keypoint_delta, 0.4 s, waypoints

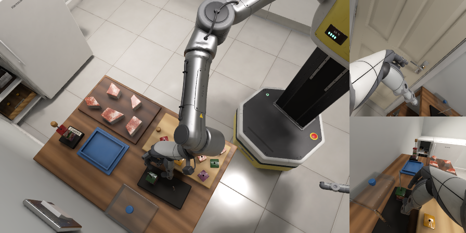R -97 773 151, -27 85 -45, -86 -1 51, 19, tips 16 26 122, 17 76 123, 7 47 80, -11 43 71. L 338 594 20, -93 37 -7, -8 -2 100, 104, tips 9 10 133, 25 -112 135, 7 -113 135, -11 -113 131. Camera 834, -4 91 41, 100 5 0

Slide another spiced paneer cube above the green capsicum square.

R652503537436486511454486544t500500500i500500500m500500500 L501500500499500499499500499
